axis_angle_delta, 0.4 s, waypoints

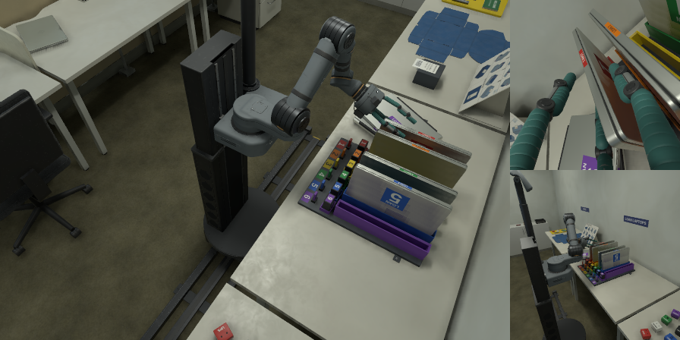R 553 273 227, 93 0 -37, -1 -100 -1, 60. Base. Camera 583 -812 1192, -32 52 -79, 85 53 0

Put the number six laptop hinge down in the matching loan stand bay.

position: 0.0 0.0 6.3; rotation: 0.35 -0.87 -0.35 0.2
base: 0.0 0.0 0.0
